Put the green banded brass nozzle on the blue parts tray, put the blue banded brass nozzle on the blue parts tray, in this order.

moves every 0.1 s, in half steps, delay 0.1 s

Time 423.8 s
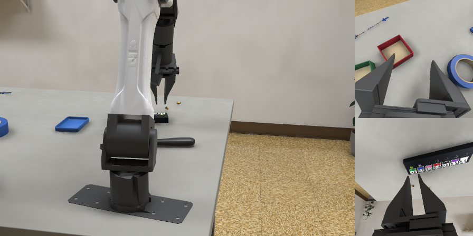C518 R489574513495594534401498489018 L350556514553554566568519430075

hold
hold
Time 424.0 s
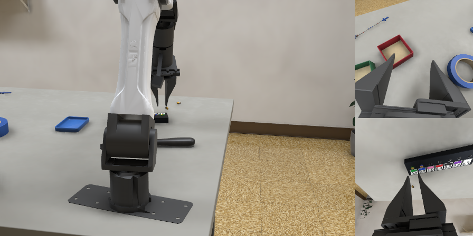C518 R489576514495594534401499487018 L350556514553554566568519430075

hold
R505508509
R505514513504498498500
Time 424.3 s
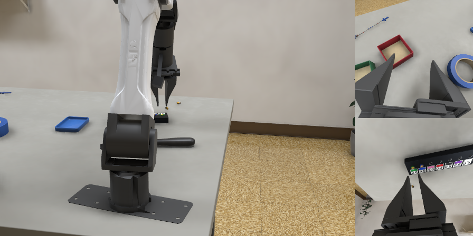C518 R489576514495594534401500487018 L350556514553554566568519430075

R503524514506498499500
R501530515507498501500
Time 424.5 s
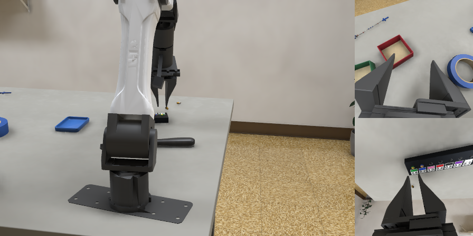C518 R489576515495594534401500487018 L350556514553554566568519430075

R500534512
R499530510
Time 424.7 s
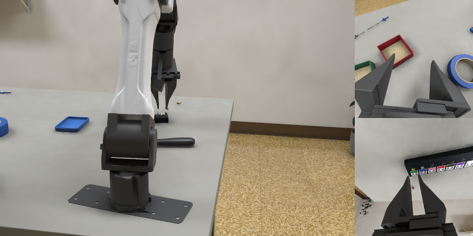C518 R490578515495594535401500487018 L350556514553554566568519430075

R500524509
R499516507503498501500
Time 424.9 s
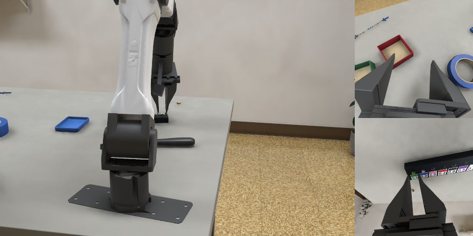C518 R489581515495593535401500487018 L350556514553554566568519430075

R499510507
hold
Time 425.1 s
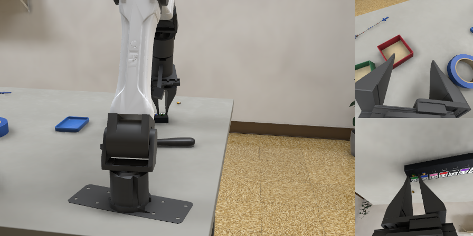C518 R490582515495593536401500487018 L350556514553554566568519430075

hold
R499506507503498501495
hold
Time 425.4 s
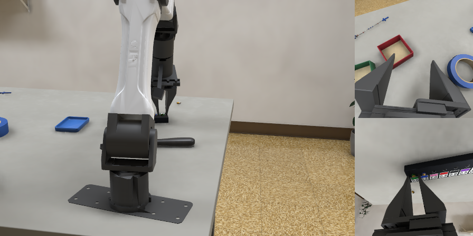C518 R490582515495593536401500487018 L350556514553554566568519430075

R501506506503498501496
hold
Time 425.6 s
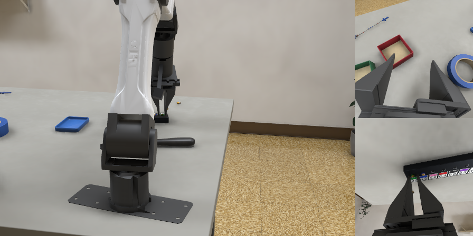C518 R489582515495593536401499487013 L350556514553554566568519430075

R501506506502498499497
hold
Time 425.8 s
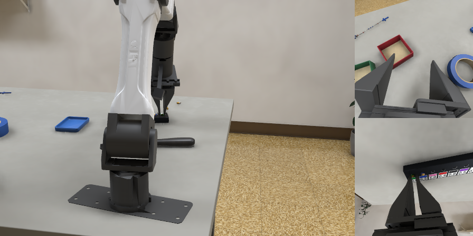C518 R489582515494593536401499486009 L350556514553554566568519430075

R500506504
hold
R502500499500498500497
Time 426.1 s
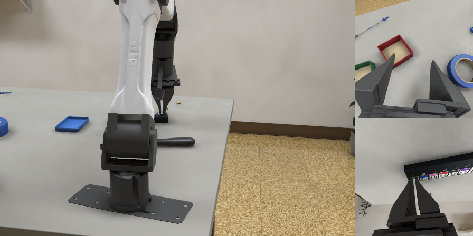C518 R489582515494593536401499486006 L350556514553554566568519430075

R501490493497498499500
R499478489496498500505
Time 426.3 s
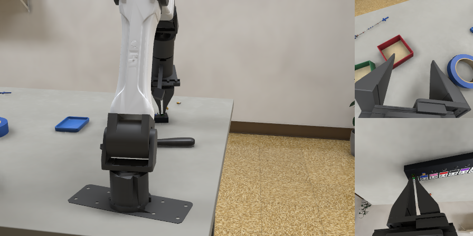C518 R489582515494593536401499486006 L350556514553554566568519430075

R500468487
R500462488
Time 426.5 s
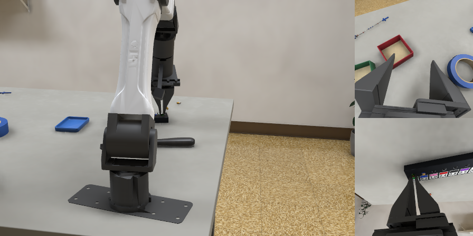C518 R489581515494593536401499486006 L350556514553554566568519430075

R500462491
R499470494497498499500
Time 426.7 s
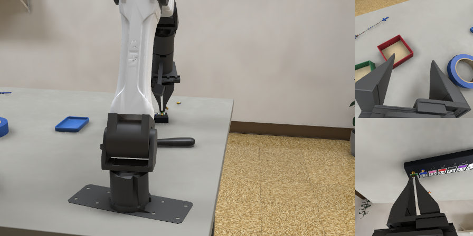C518 R489579515494593536401499486006 L350556514553554566568519430075

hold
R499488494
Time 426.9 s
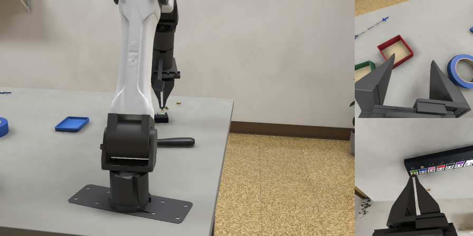C518 R489576515494593536401499486007 L350556514553554566568519430075

R502494495500500500505
R501494497500500500500
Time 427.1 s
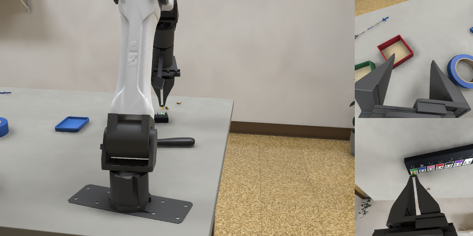C518 R489576515494593535401499486007 L350556514553554566568519430075

R501494497
hold
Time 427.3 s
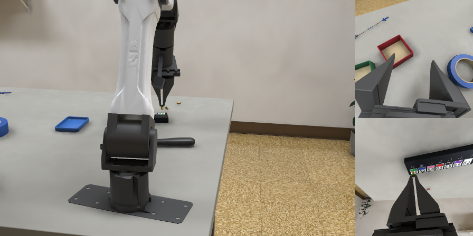C518 R489575515494593535401499486006 L350556514553554566568519430075

hold
R485494492499500498500
R467492486
R435488481498498496500
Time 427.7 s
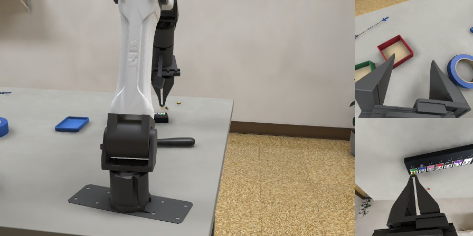C518 R489575515494593535401499486006 L350556514553554566568519430075

R402486478499496498500
R372486478499492498500
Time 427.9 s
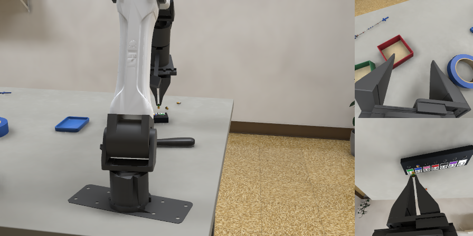C518 R485575514494593535401499484006 L350556514553554566568519430075

R353488477501490497500
R341494479502490499500
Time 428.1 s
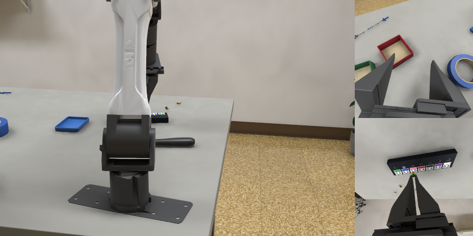C518 R476573512493593535402500481006 L350556514553554566568519430075

R340500482504492498500
R345506486504494500500
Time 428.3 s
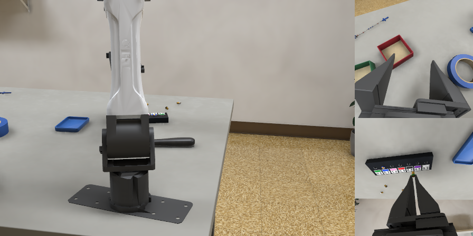C518 R464573511491593535403500475006 L350556514553554566568519430075

R357516493505498502500
R386532496
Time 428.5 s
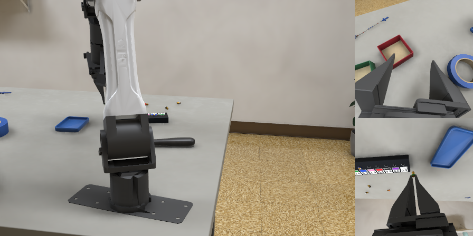C518 R451573509489593535404500471006 L350556514553554566568519430075

R417544497
R450546500
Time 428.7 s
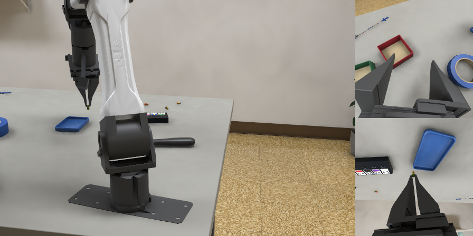C518 R441575508488593535405500469006 L350556514553554566568519430075

R476540502502508499500
R491528505
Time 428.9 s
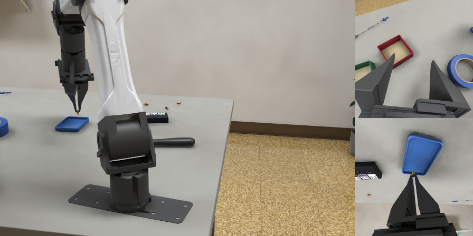C518 R435578507488593534405499469006 L350556514553554566568519430075

hold
hold
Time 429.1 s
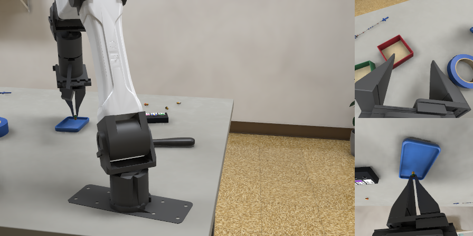C518 R434581507489593534405499470006 L350556514553554566568519430075

hold
R500508504
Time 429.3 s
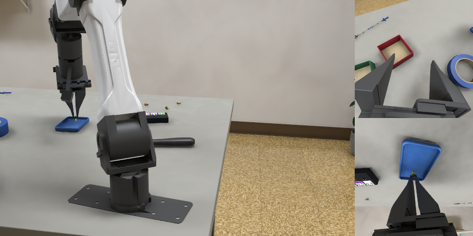C518 R434581507489593535404499471006 L350556514553554566568519430075

R500512504
R500516504
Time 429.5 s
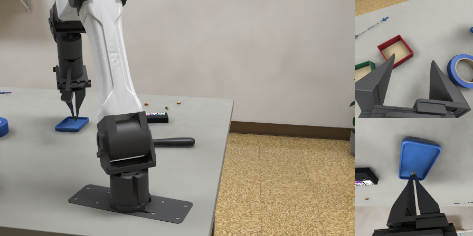C518 R434581507489593535404499471006 L350556514553554566568519430075

R500516504
hold
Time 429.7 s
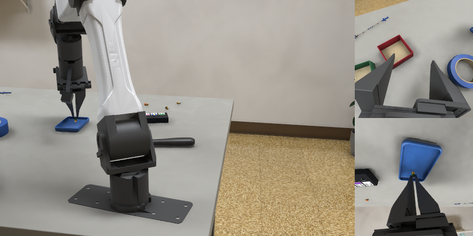C518 R434582507489593535404500471006 L350556514553554566568519430075

R499508503502502499512
hold
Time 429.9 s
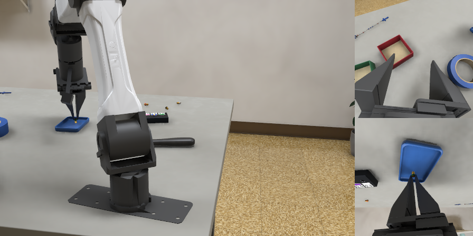C518 R434583507489593535404500471006 L350556514553554566568519430075

hold
hold
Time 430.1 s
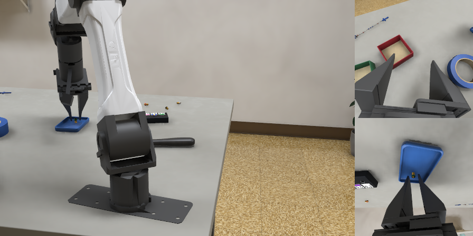C518 R434583507489593535404500471018 L350556514553554566568519430075

R502502504500502500500
R507488496497502499500
R514472492496502497500
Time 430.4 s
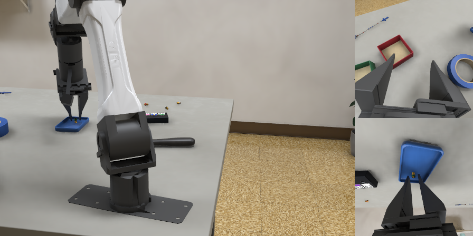C518 R434583507489593535404500471018 L350556514553554566568519430075

R533450494495502498500
R556436499496502500500
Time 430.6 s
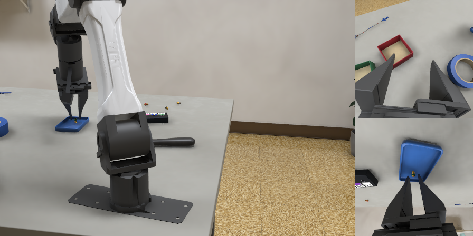C518 R435582507489593535404500471018 L350556514553554566568519430075

R598442504496506502500
R632458508496508502500
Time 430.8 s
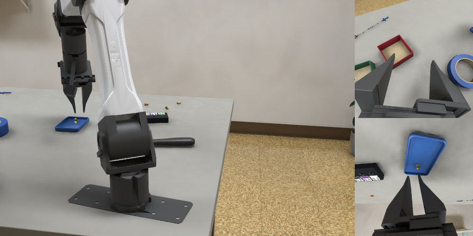C518 R439577508490593536404499474018 L350556514553554566568519430075

R656478515498510501500
R664494525500512500500
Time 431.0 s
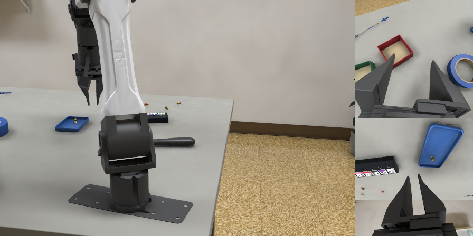C518 R449573510491593536402499478018 L350556514553554566568519430075

R655504530503508501500
R640512531503506501500
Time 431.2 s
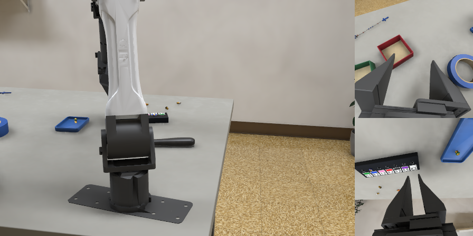C518 R462573512493593536401499483018 L350556514553554566568519430075

R614518525503500501500
R590526519
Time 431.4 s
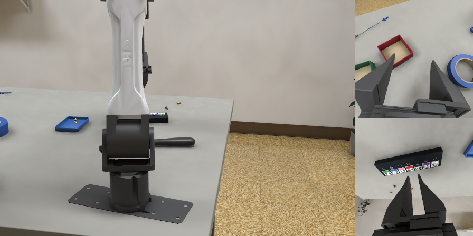C518 R474574513495593537401500487018 L350556514553554566568519430075

R561526512501494502500
R537524509
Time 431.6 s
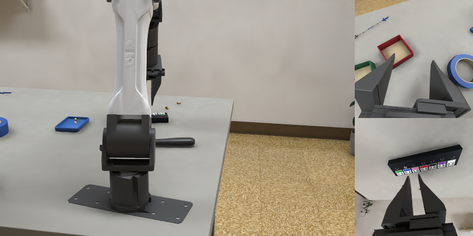C518 R481576514495593536401500488018 L350556514553554566568519430075

R516518505501494502500
hold
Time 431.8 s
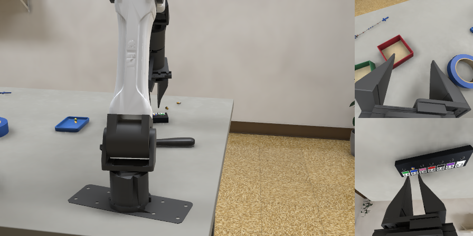C518 R484577514495593536401500487018 L350556514553554566568519430075

hold
hold
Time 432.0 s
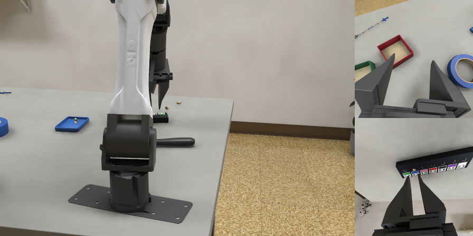C518 R485578514495593536401500487018 L350556514553554566568519430075

R495510507
R492516507
R492524507
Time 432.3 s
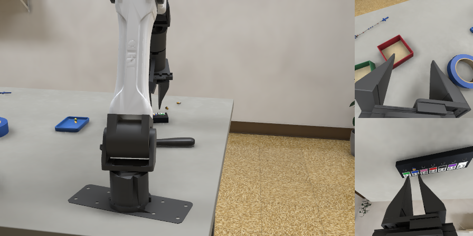C518 R485578515495593536401500486018 L350556514553554566568519430075

R494528506
R496524505
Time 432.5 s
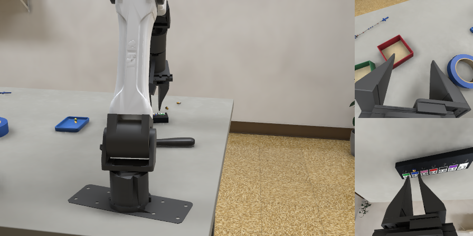C518 R484579515495593536401500486018 L350556514553554566568519430075

R497520504
hold
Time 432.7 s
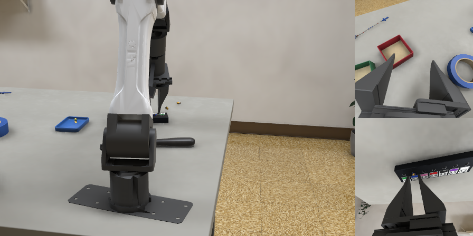C518 R484581515494593535401499486018 L350556514553554566568519430075

hold
R498508505501498502495
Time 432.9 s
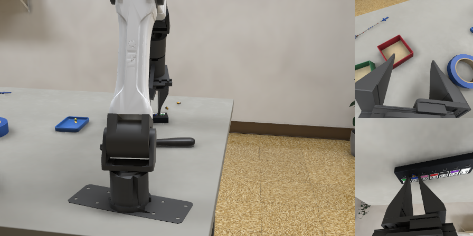C518 R484582515494593536401499486018 L350556514553554566568519430075

hold
R498506505501498502496
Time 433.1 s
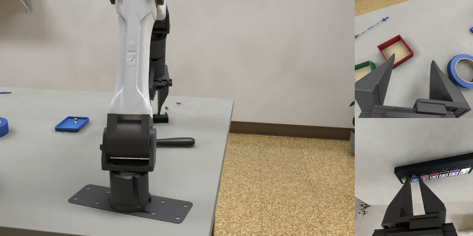C518 R484582515494593536401499486013 L350556514553554566568519430075

hold
R499506503501498502497
